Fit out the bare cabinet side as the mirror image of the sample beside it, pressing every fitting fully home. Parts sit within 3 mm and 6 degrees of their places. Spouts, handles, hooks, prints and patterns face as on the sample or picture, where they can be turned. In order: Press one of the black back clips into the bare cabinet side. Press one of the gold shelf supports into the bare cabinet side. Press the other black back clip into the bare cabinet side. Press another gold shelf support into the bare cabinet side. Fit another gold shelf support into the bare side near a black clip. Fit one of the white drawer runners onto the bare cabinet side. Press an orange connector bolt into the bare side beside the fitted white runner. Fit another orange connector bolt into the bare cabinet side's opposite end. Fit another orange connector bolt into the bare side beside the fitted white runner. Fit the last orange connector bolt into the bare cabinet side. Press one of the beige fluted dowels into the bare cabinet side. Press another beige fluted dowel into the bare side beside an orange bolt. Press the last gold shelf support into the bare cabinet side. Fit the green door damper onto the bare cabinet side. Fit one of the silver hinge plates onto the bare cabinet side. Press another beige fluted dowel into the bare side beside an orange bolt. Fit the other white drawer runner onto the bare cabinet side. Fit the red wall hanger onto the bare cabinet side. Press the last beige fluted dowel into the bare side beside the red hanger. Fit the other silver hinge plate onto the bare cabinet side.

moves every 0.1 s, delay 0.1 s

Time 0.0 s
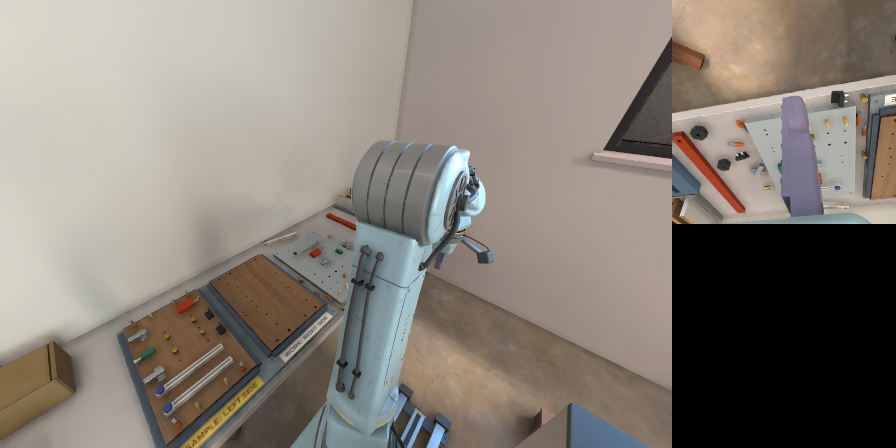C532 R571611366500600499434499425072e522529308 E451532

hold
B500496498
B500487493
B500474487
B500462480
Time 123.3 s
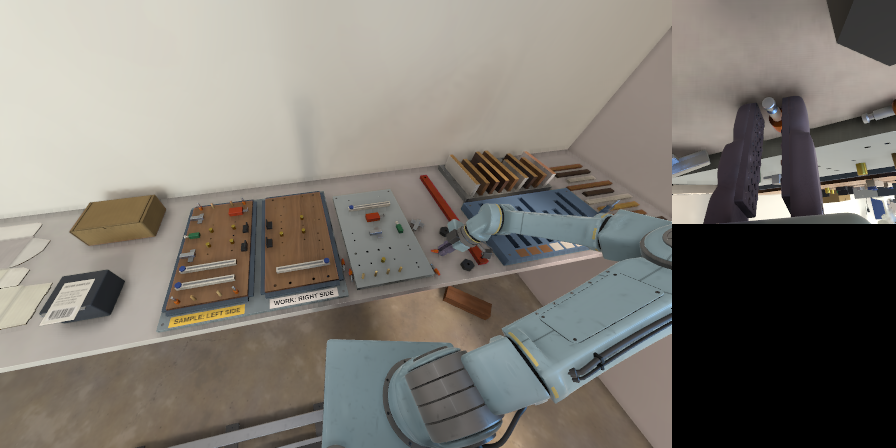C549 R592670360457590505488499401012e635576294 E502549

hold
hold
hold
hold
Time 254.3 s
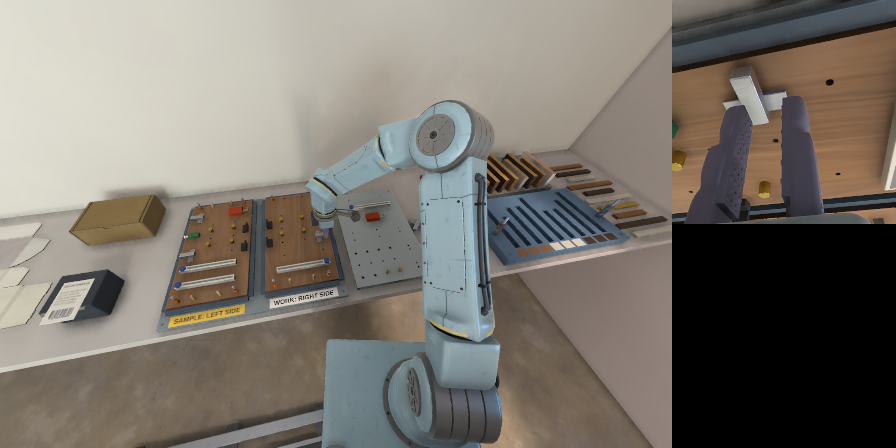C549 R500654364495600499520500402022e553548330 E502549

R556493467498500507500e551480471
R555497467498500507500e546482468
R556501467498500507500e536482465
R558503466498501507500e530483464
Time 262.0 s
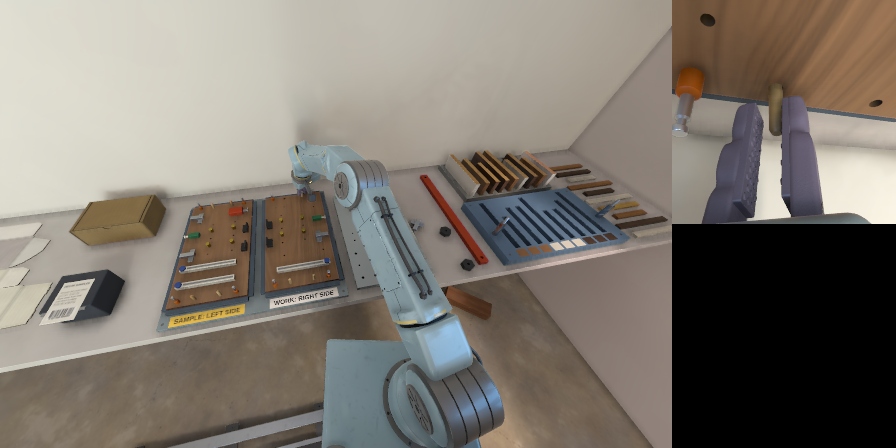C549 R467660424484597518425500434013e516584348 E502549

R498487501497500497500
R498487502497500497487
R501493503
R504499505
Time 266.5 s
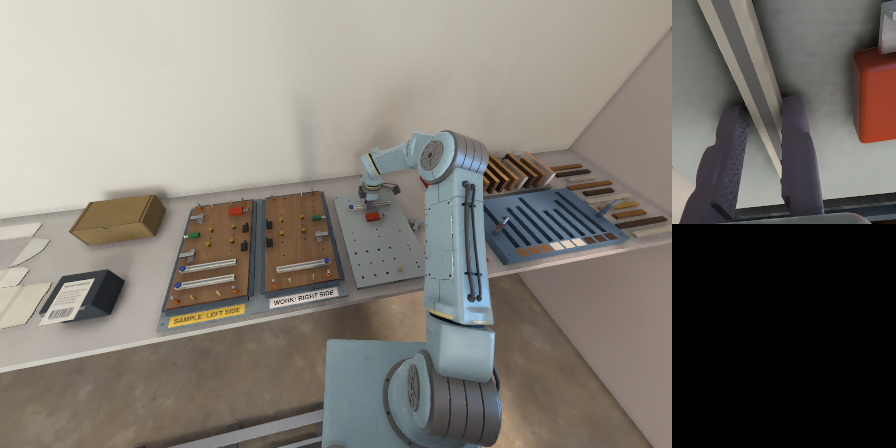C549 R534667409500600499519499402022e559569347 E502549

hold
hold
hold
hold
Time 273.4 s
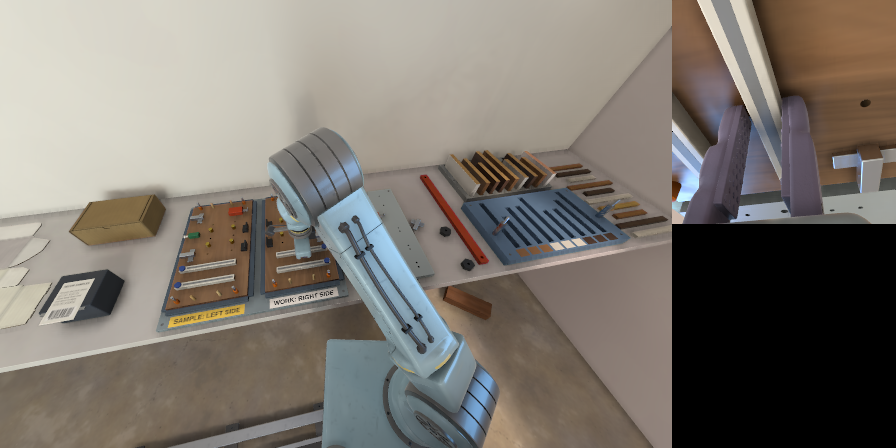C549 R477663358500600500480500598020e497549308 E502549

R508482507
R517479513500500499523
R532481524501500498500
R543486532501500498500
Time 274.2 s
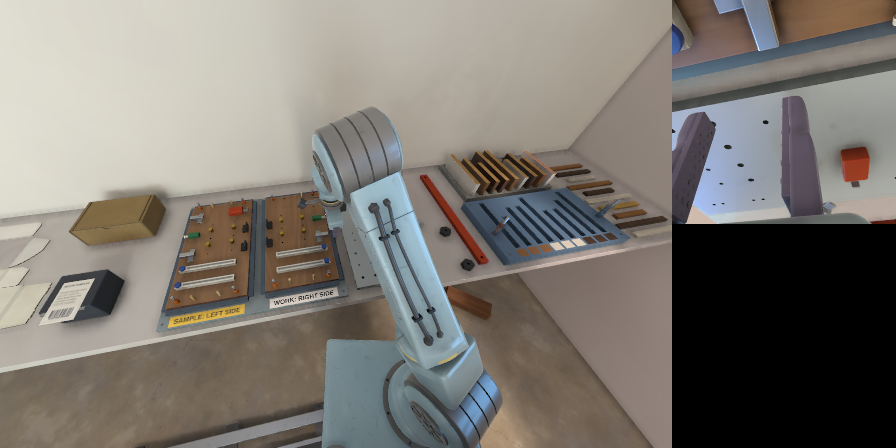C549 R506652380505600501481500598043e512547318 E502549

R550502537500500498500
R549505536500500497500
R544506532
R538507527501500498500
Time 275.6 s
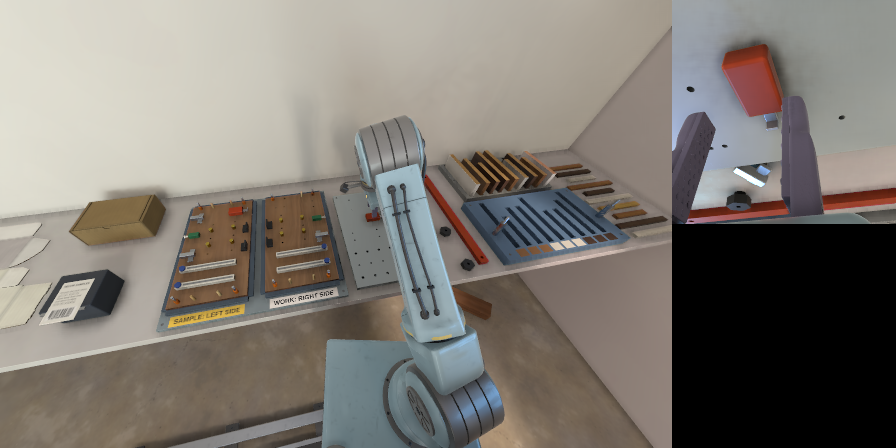C549 R535656401509600501481500598043e524557334 E502549

R505520498
R503519498
R502515498
R501511498
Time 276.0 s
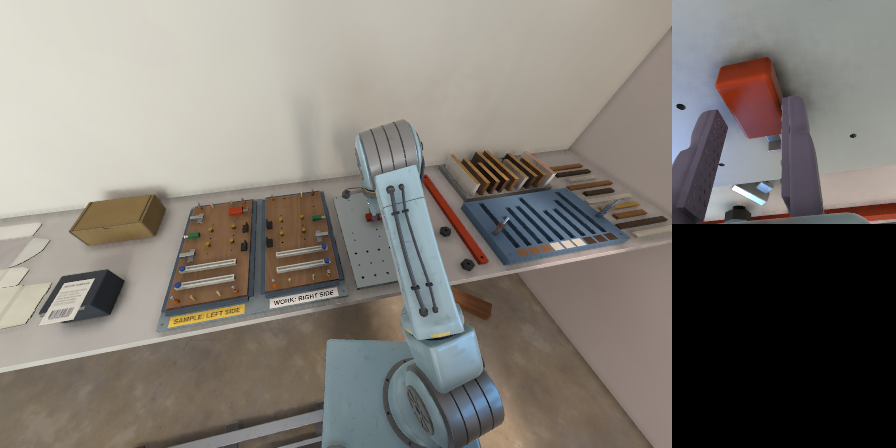C549 R536665400509600501481501598035e525560337 E502549

hold
hold
R501501499499501500464
hold
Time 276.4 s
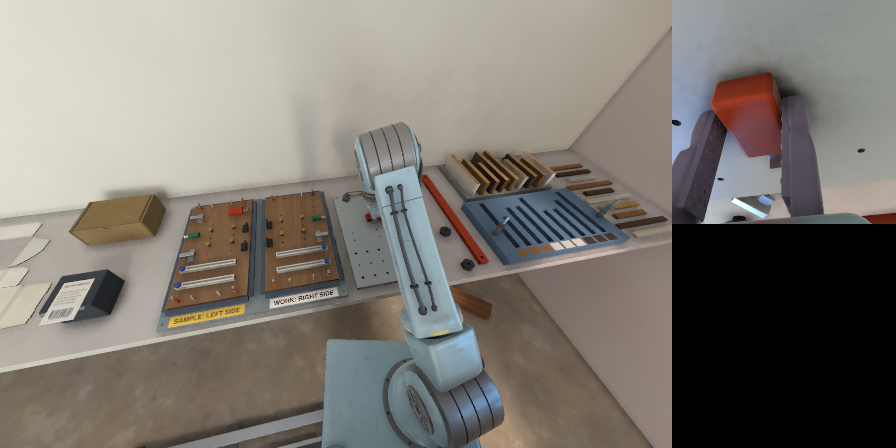C549 R537666400509600501481500598035e525561338 E502549

R501500499500500500500
hold
hold
R500500500
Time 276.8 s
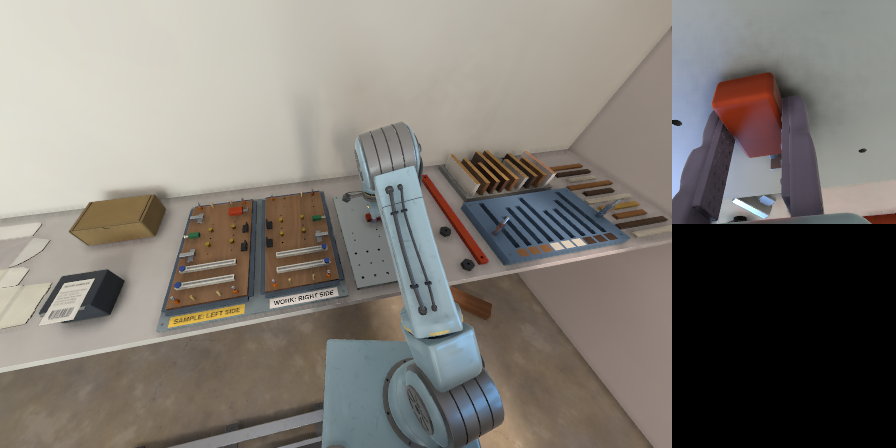C549 R537666399509600501481501598029e525561338 E502549

hold
hold
R500493500
R499485500500499500500
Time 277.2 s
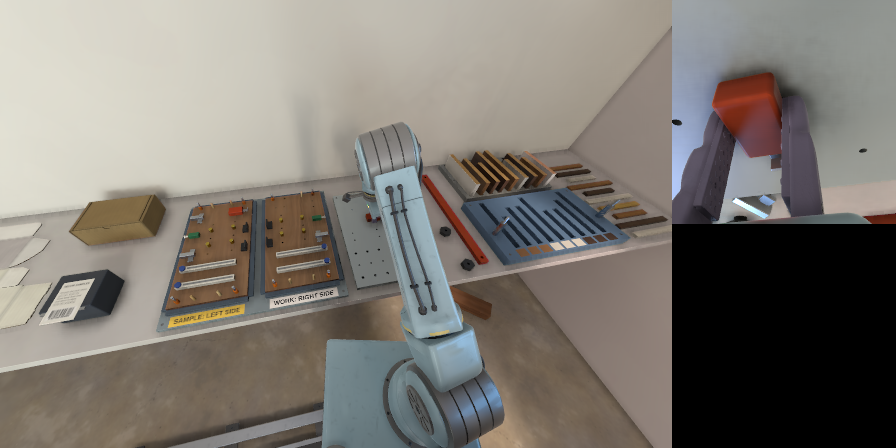C549 R537666399509600501481501598028e525560337 E502549

R494482500499491501500
R488483501498481501500
R479486501498473501500
R470488502498467501500
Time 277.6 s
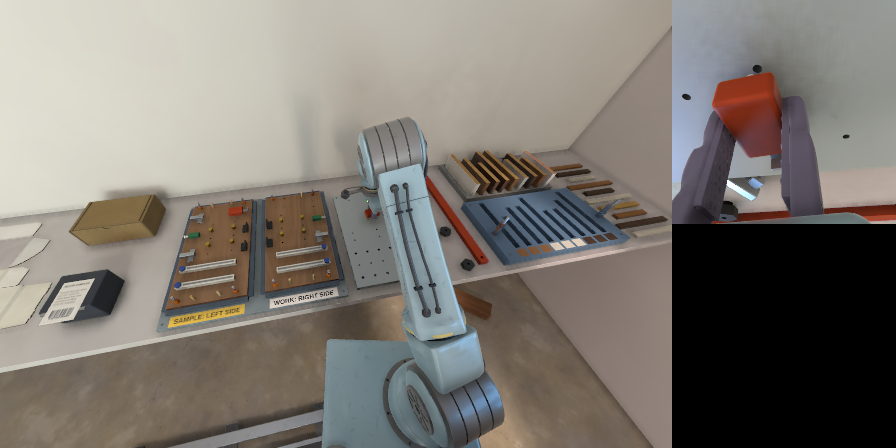C549 R533659400507600501462502593028e526556334 E502549

R466492502497464501500
R465494502497464501500
R464495502498464502500
R464496502498464502500
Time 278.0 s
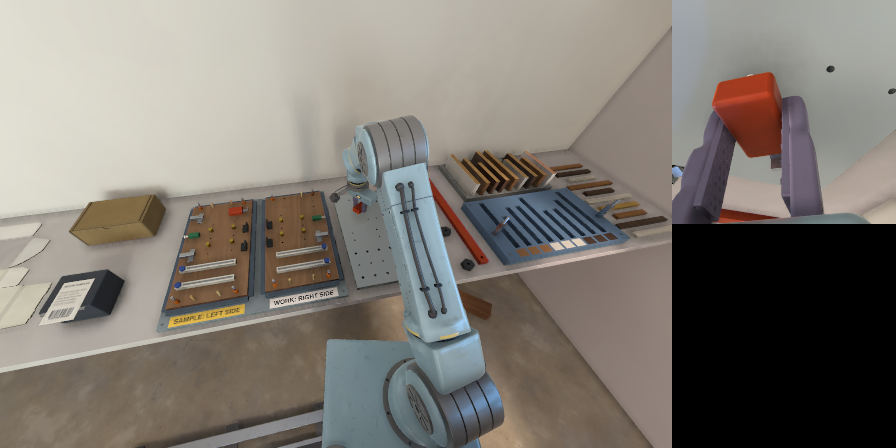C549 R518655400505600500420504560028e525556334 E502549

R465498502499464502500
R464499502499464502500
R463498502499464502500
R464499502499464502500
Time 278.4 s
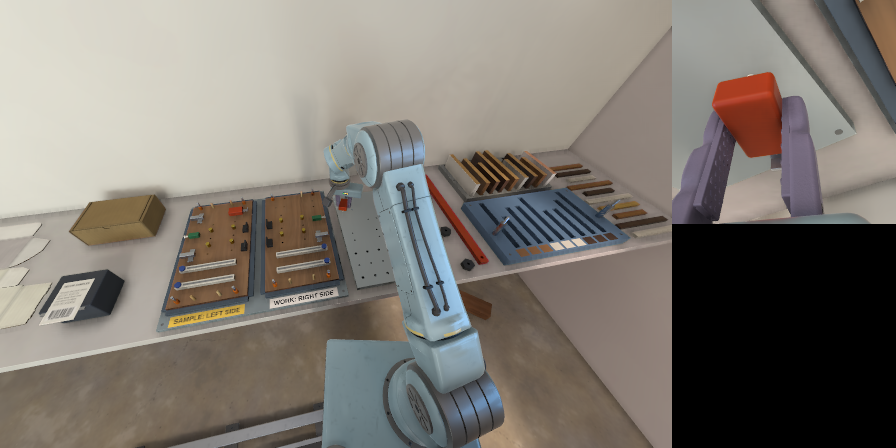C549 R502654401502600499400502509028e524559336 E502549

R464500502500464502500
R464500502500464502500
R463500502500464502500
R464501502500464503500
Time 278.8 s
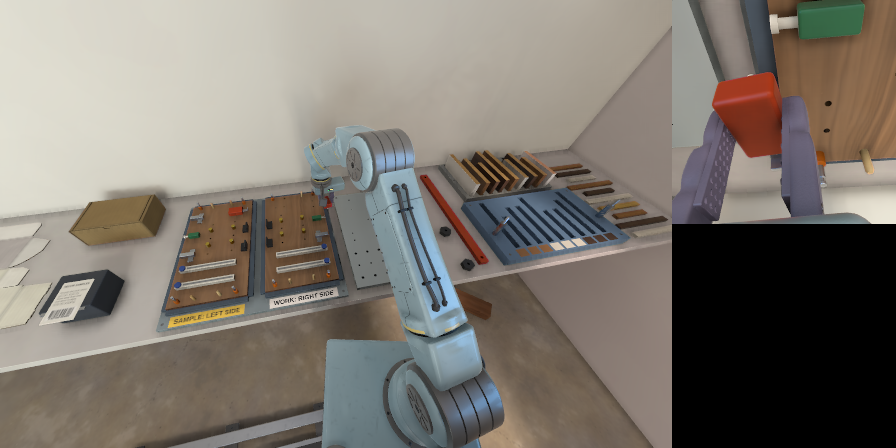C549 R487654402499600499410499456028e520565339 E502549

R464501502501464503500
R464501502501465503500
R462502502501464502500
R463504502502464502500
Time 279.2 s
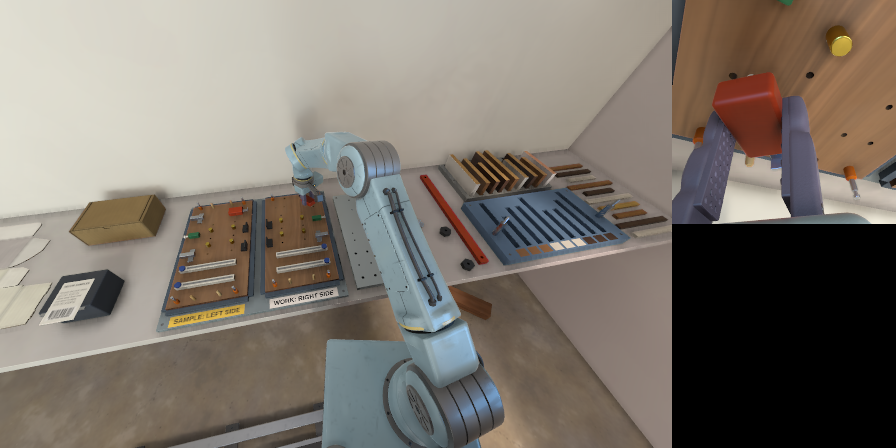C549 R468655403496600498453496412028e515573342 E502549

R464504502502464503500
R464504502502464503500
R468506502502468502500
R476506501502473502500
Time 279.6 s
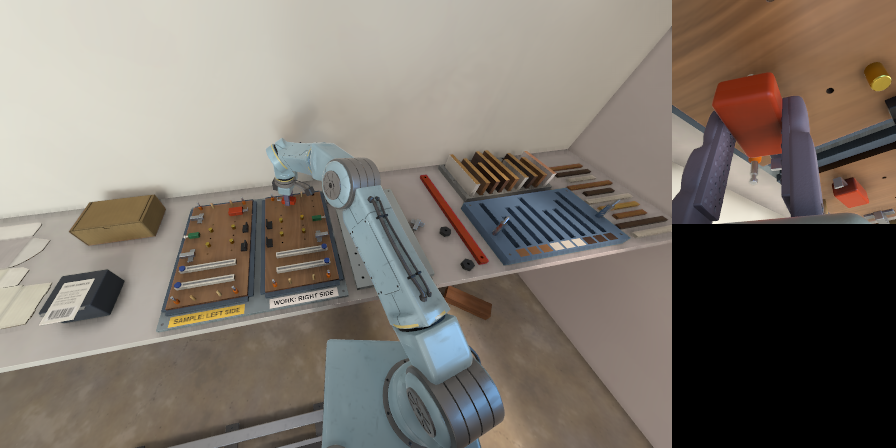C549 R453657404493600497503498400028e507584344 E502549

R486505501502483502500
R493504501
R498502500500499500500
hold
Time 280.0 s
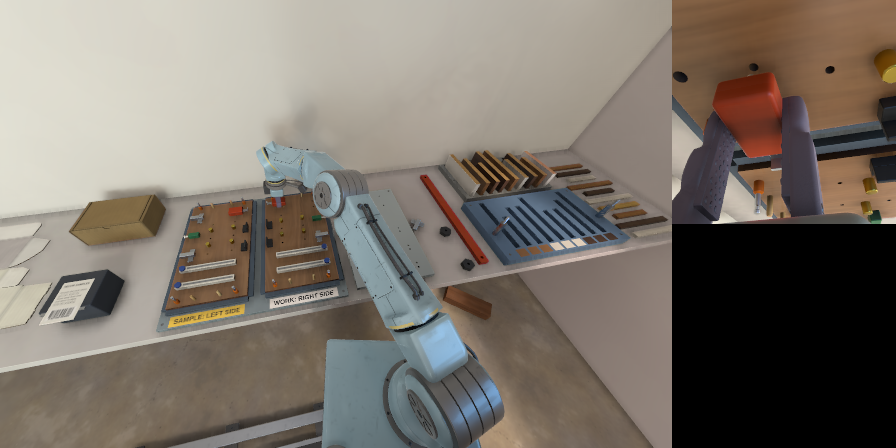C549 R449659404492600498519499402028e505588344 E502549

R500500500
hold
hold
R500502500
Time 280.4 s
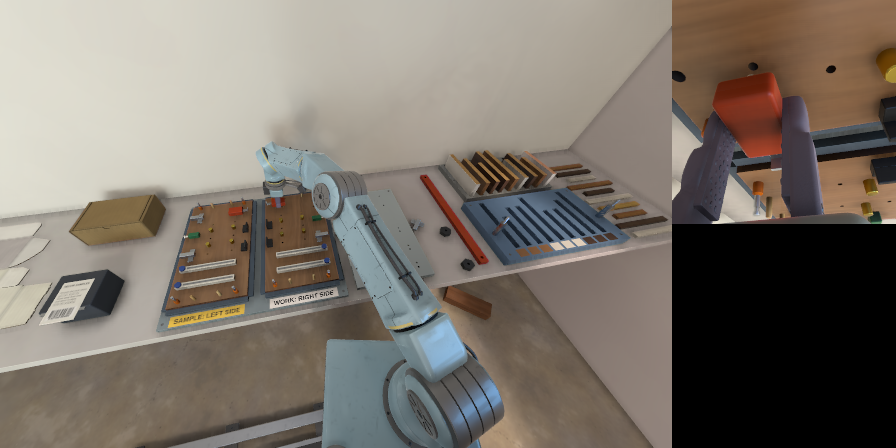C549 R449659404492600498519499402028e505589344 E502549

R500504500
R500504500
R500503500
R500503500
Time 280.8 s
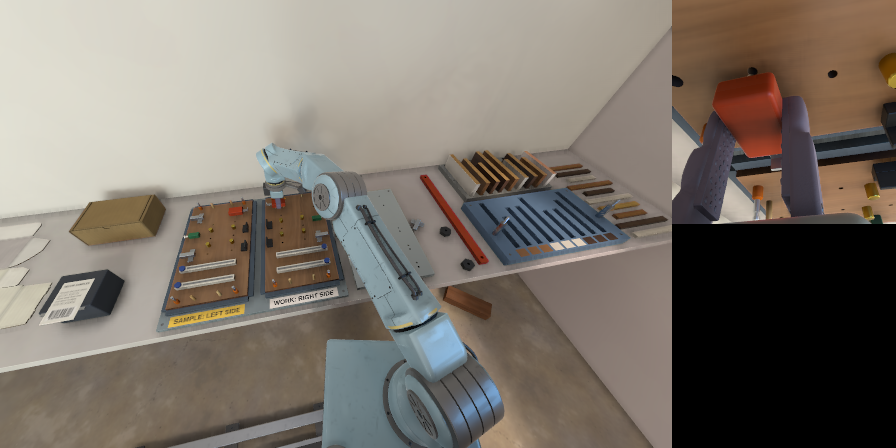C549 R449660404492600497519499402028e505589345 E502549

R500504500
R500505500
R500505500
R500503500
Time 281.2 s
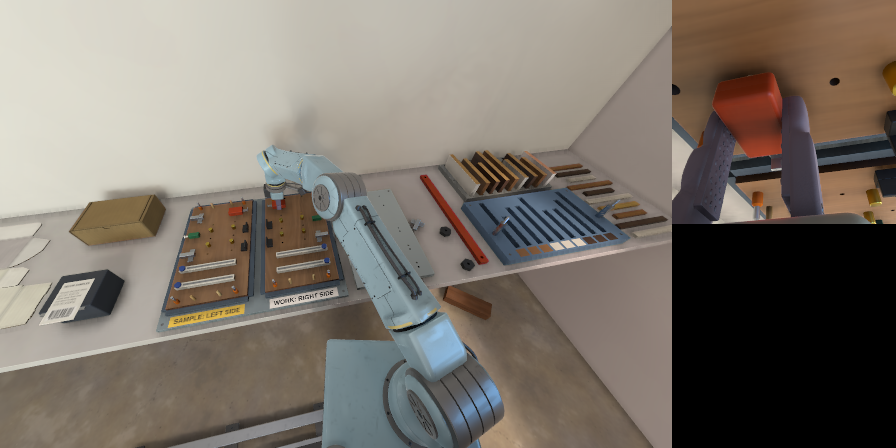C549 R449662404492600497519499402028e504590345 E502549

hold
hold
R500504500499500500500
R500509499
R500513499498500499500
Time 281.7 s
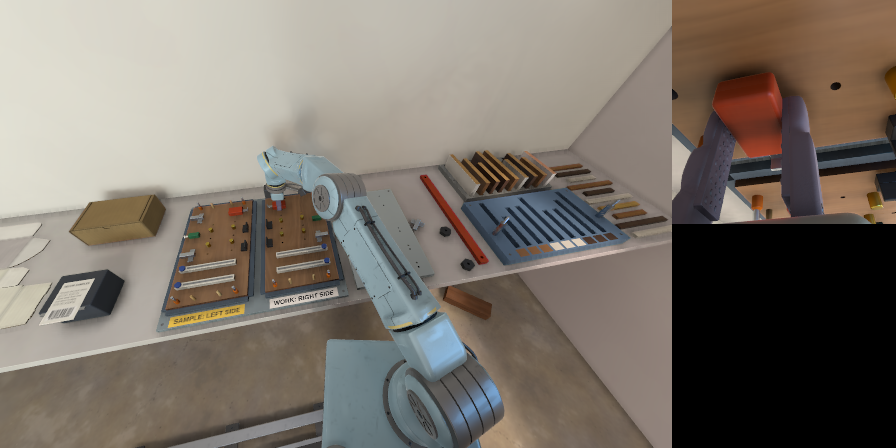C549 R449663404492600497519499402028e504591345 E502549

R501519498497499498500
R501524497497499498500
R501528497496500498500
hold
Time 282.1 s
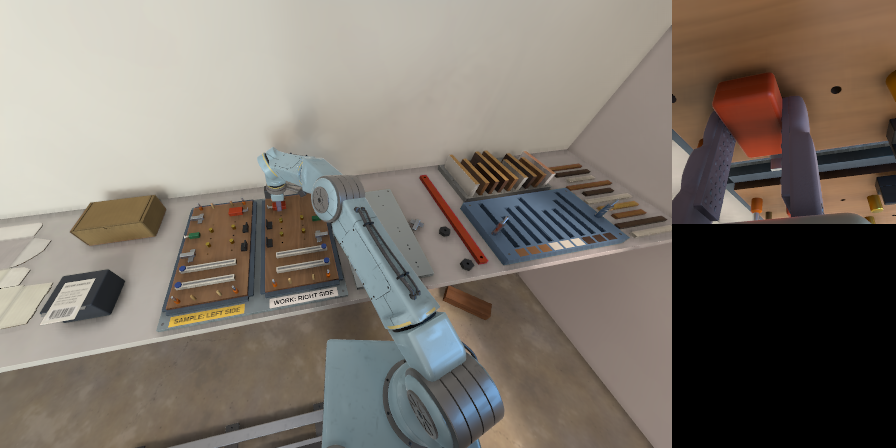C549 R449664405492600497519499402028e503592346 E502549

hold
R500515498498500499500
R500503500499500500500
R500500500500500500500
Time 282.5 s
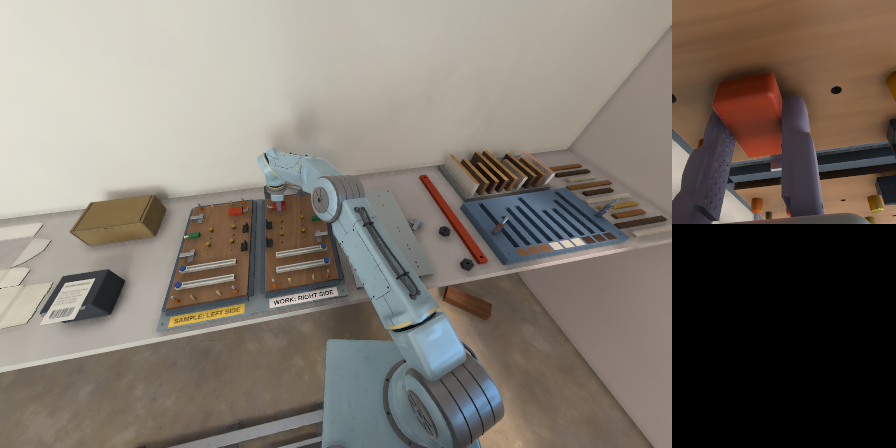C549 R449663404492600497519499402028e504591345 E502549

R500500500500500500510
R500500500500500500506
hold
hold
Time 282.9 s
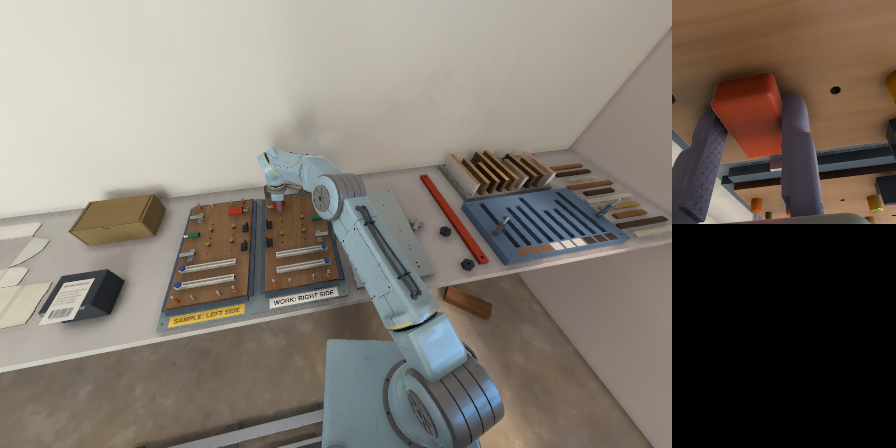C549 R449663404492600497519499402034e505590345 E502549

hold
hold
R500493500
R501485498
R506480495500501501500
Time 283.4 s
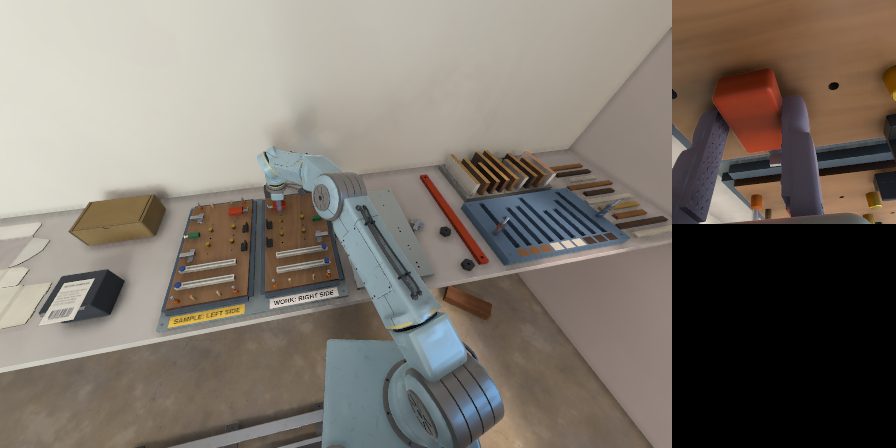C549 R450659403492600498519499402035e505588344 E502549

R514480491500502501487
R524482486500502502500e531461497
R531487480500502503500
R537490477500503503500
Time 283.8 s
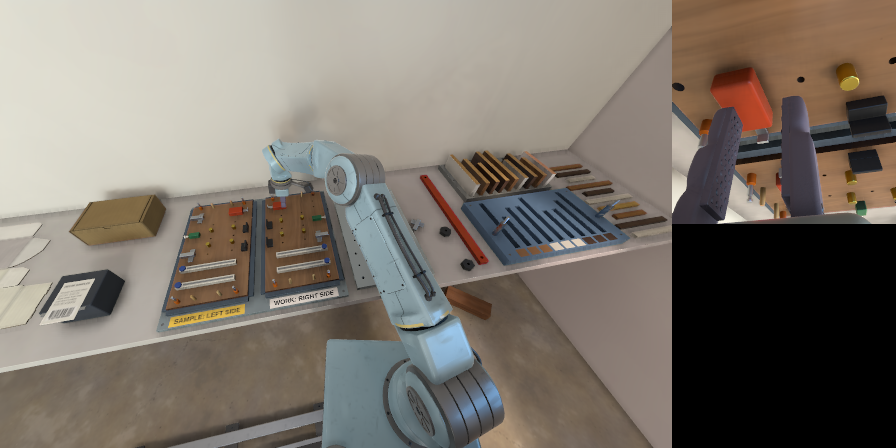C549 R459653398489599498516500401022e517573343 E502549

R542492473500503503500
R548493470500503503500
R551496469499503503500
R552497467499504503500
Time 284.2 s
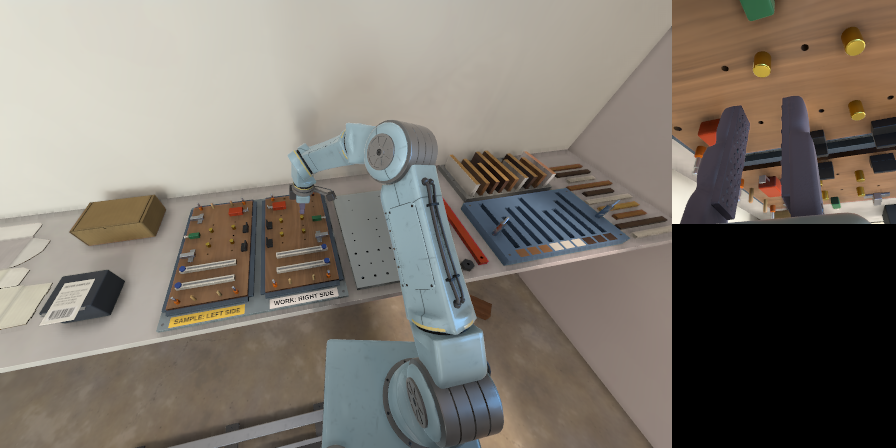C549 R479650386484599499511501401022e535555336 E502549

R553498467499504503500
R553499466499503504500
R553501467499503504500
R552501467499503503500
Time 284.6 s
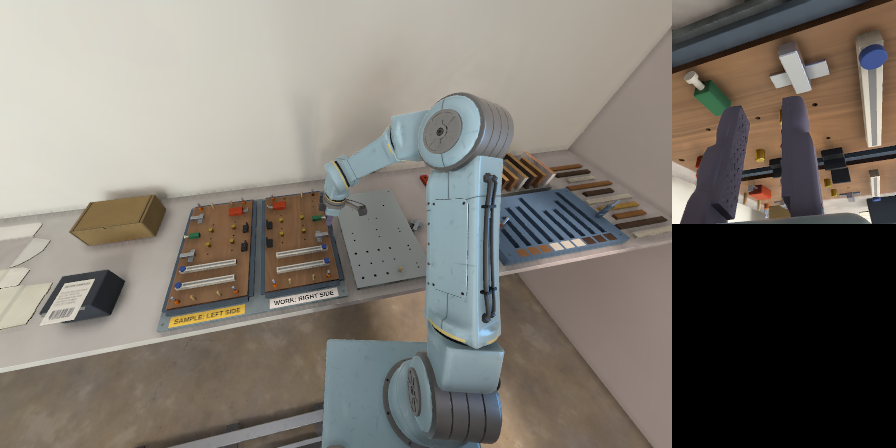C549 R502649371478598500506501400022e553544326 E502549

R553502467499504503500
R553503467500504504500
R553504467499503504500
R552504468499503503500
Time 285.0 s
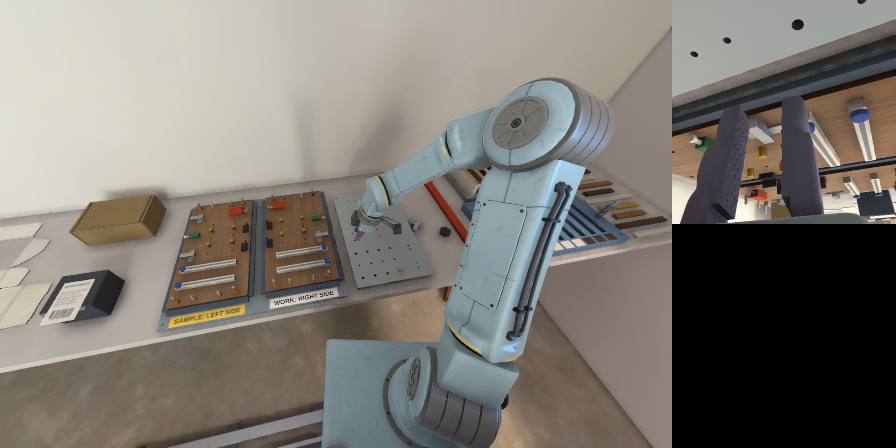C549 R528650355472596501499500400021e570537315 E502549

R552506468499503503500
R552508467499503503500
R547510471499503503500
R539510476499503503500
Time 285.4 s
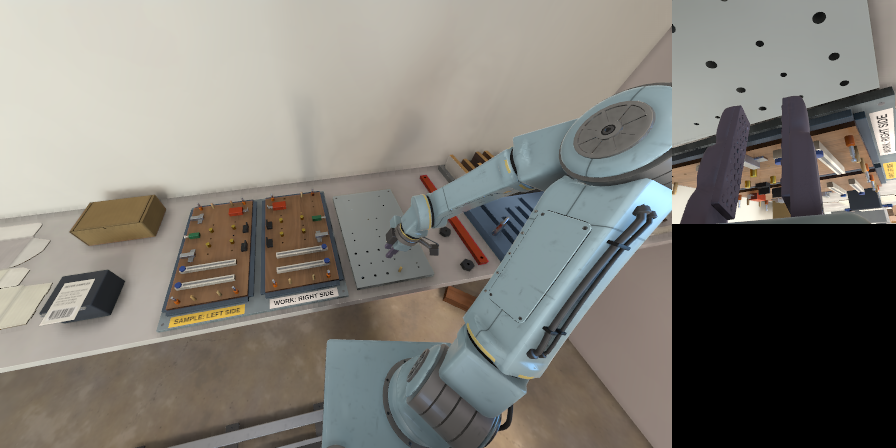C549 R547653343468595501495500400022e588537303 E502549

R528510483
R518509489499501501500
R508505495
hold
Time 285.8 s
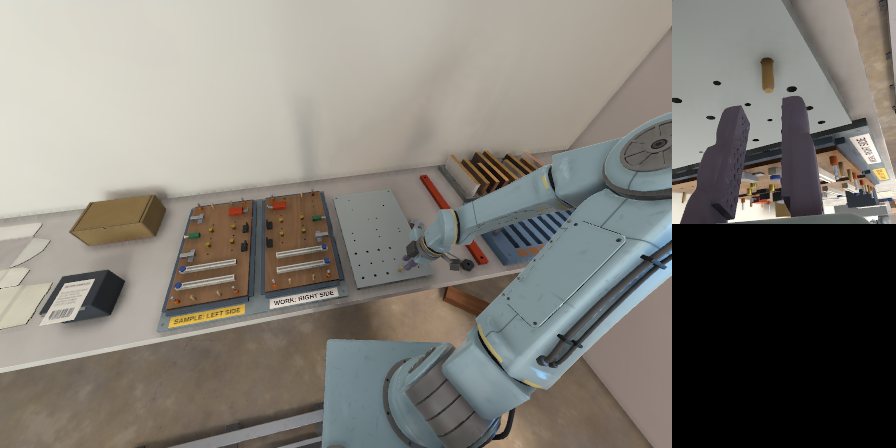C549 R555656338466594501493499400021e595539300 E502549

hold
hold
R496507503501500500492
R492513505501500501500
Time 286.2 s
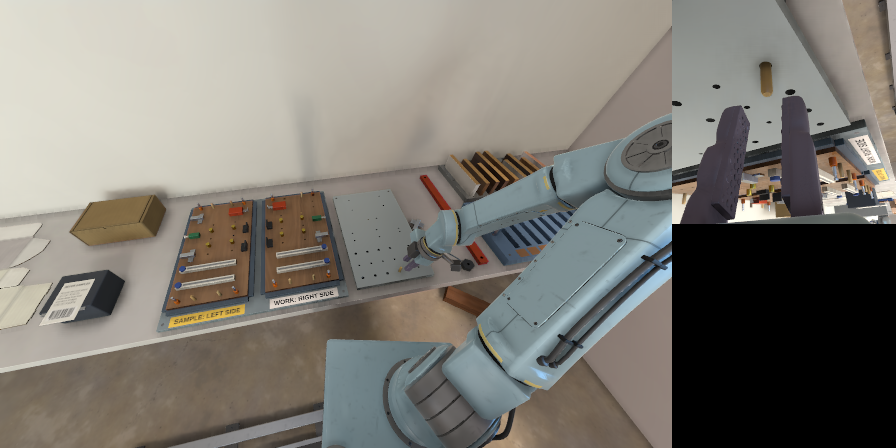C549 R555657338466594502493499400020e595539301 E502549

R492517505
R495517503
R497514503
R499509503
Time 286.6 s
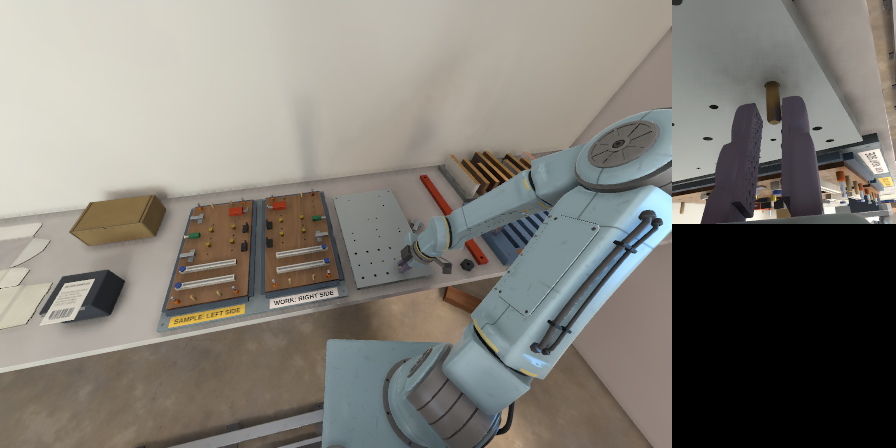C549 R552664340465594502493499400014e595544309 E502549

R500504501
hold
hold
R500500500500500500486
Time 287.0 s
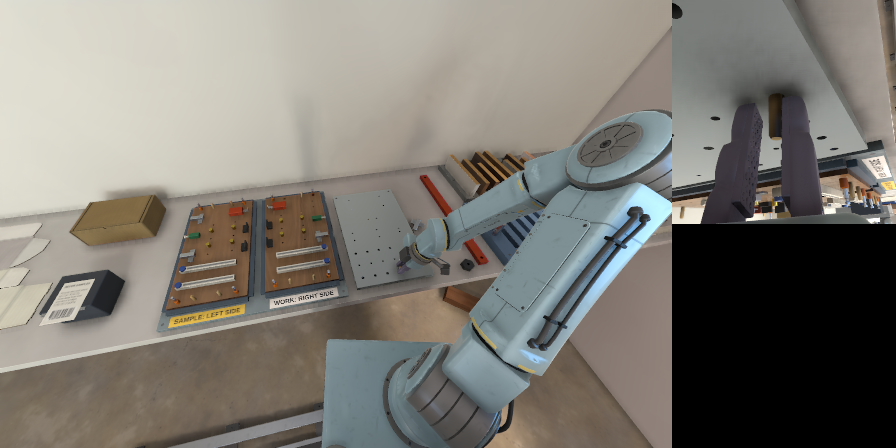C549 R552666340465594502493499400014e595545311 E502549

hold
hold
hold
hold
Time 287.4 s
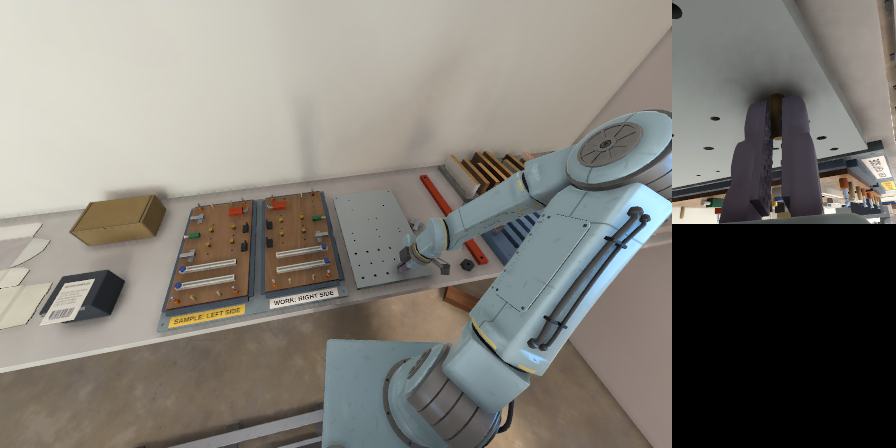C549 R552666340465594502493499400006e595545311 E502549

hold
hold
hold
R500493500
R498485501
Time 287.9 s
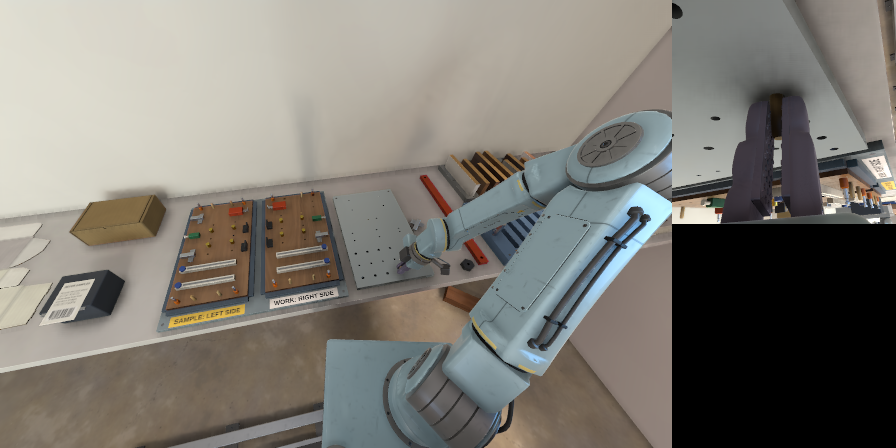C549 R552665340465594502493499400006e595544309 E502549

R491481507500503500500
R481481516500506500500
R467484527500508499500
R455488535500510499500
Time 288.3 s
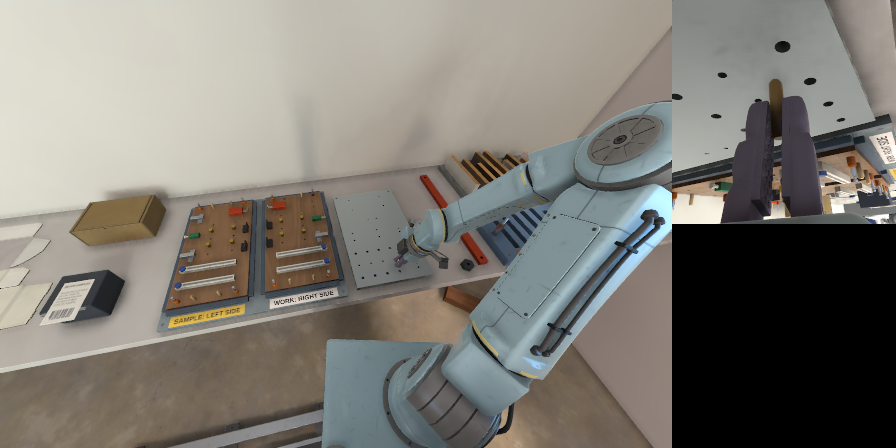C549 R544657347466594505485500401006e587539309 E502549

R449491539499511499500
R450493539500511499500
R449495540501511500500
R449496541500511500500
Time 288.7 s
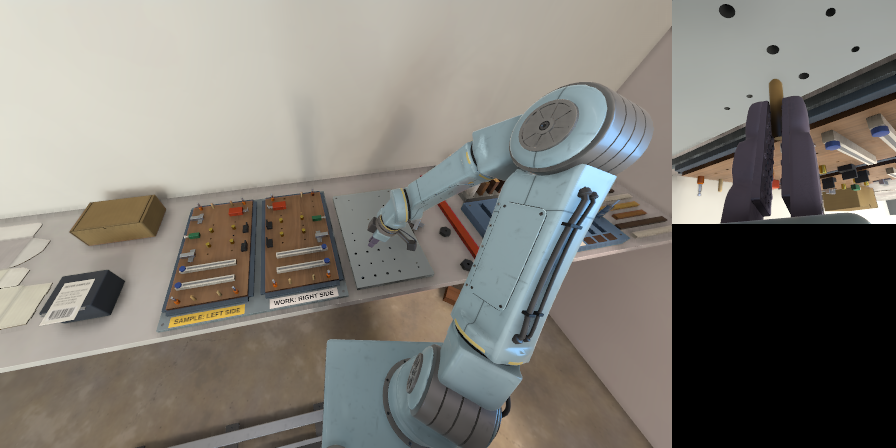C549 R522654364468594509469499405006e567540319 E502549

R449497541500511500500
R449498540501511500500
R450499539501511500500
R449499540500511500500
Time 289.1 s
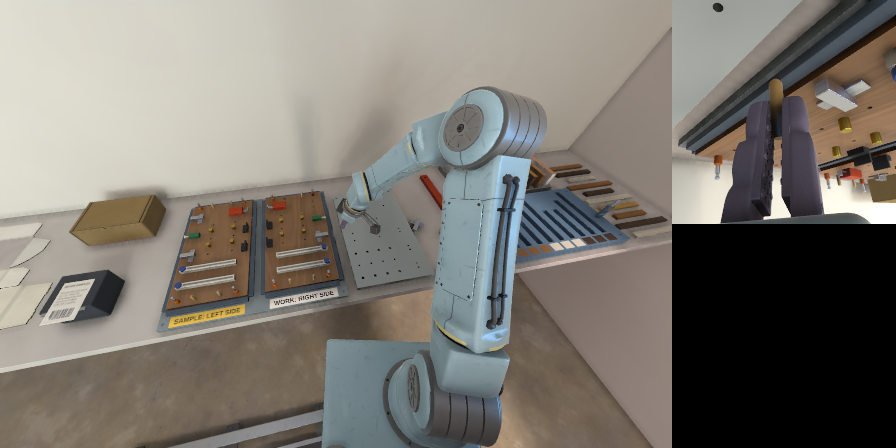C549 R500653381471595514454499411006e547545327 E502549

R449500540500511500500
R450500540501511500500
R450501540501511501500
R449502540501511501500
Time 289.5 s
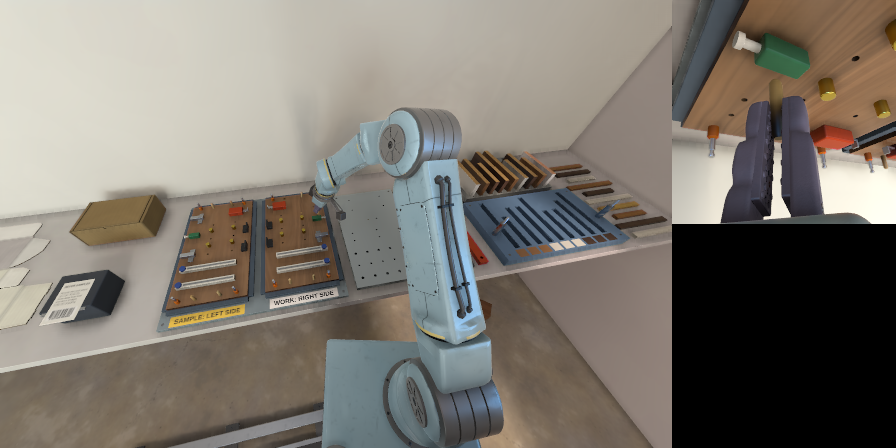C549 R480653397473595518442499419006e527555334 E502549

R452504539501511501500
R454504537501510501500
R459505533501509501500
R464507529501508500500
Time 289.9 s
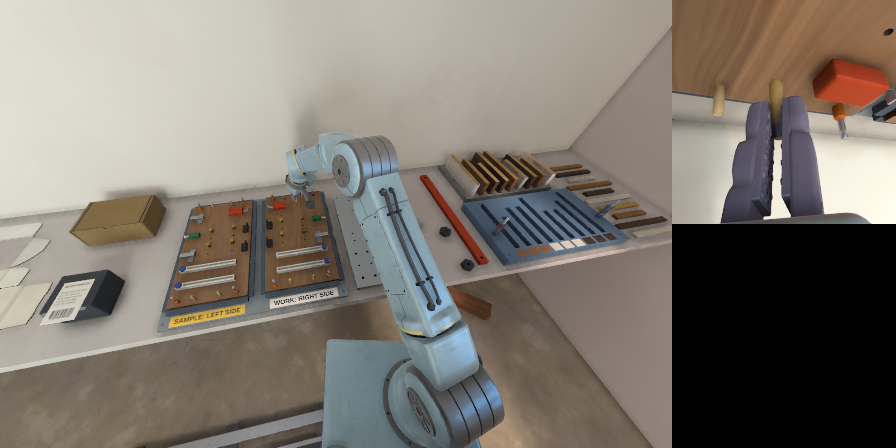C549 R459654413475594523430499429006e510572339 E502549

R474507522500506500500
R488506512500503501500
R497503505
hold
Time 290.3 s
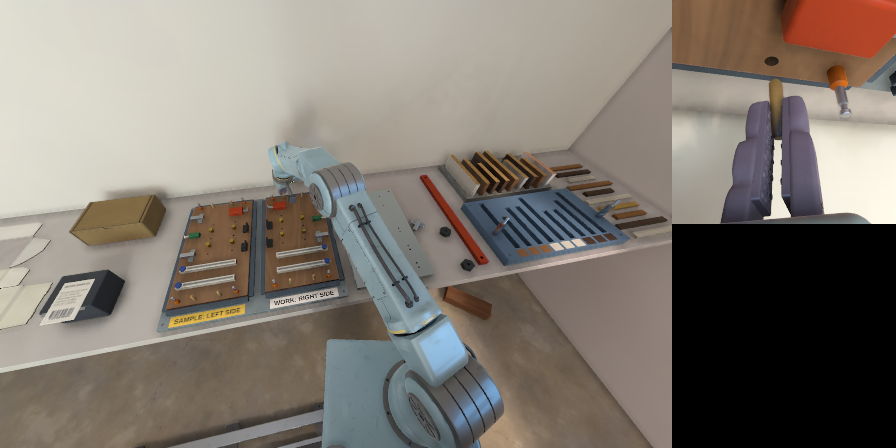C549 R450657420477594525425499434006e503584342 E502549

hold
hold
hold
R501505499501500499500
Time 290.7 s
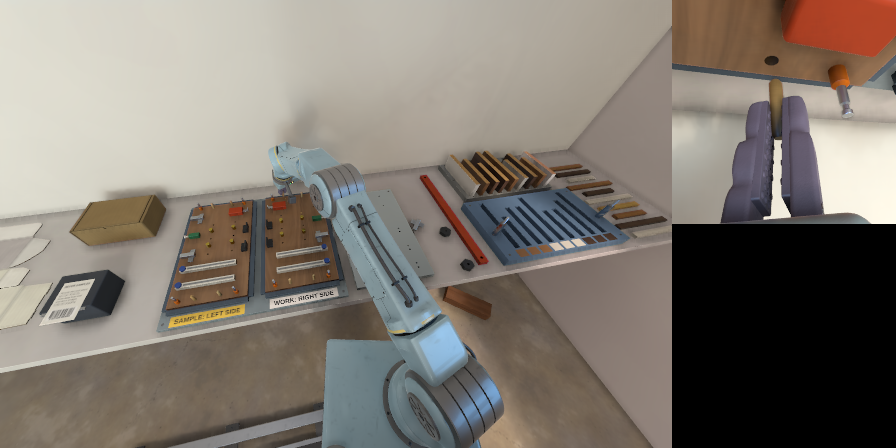C549 R450657420477594525425499434006e503584342 E502549

R502509499
R501508499
R501505500
R500503500
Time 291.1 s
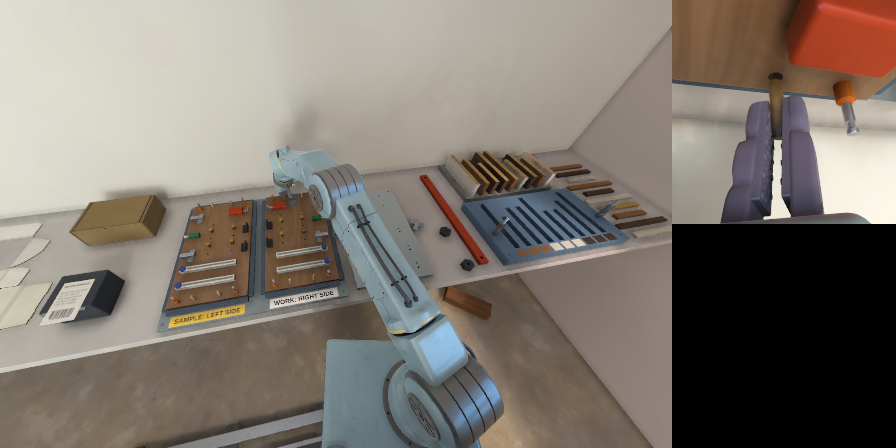C549 R450660420477594526425500434006e503584342 E502549

R500503500
R500505500
R500507499
R500509499499500499500
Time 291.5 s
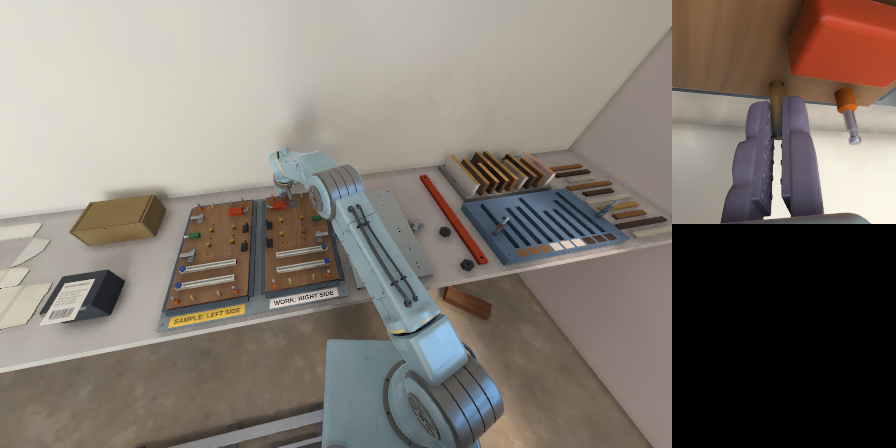C549 R450661420477594526425500434006e503585342 E502549

R500513499
R500513499
hold
hold
R500506500
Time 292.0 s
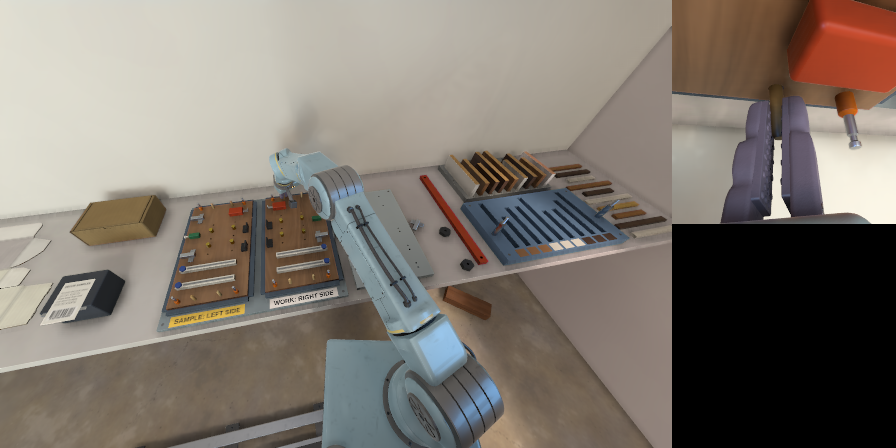C549 R450662420477594526425500434006e503585342 E502549

R500501500500500500510
R500500500501500500508
hold
hold
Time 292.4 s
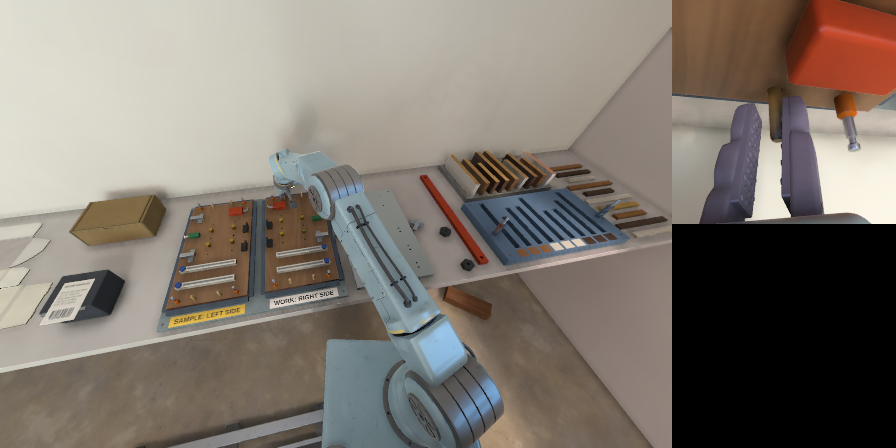C549 R450662420478594527425501434014e503584342 E502549

R501498501
R500493501
R498488501
R498485501
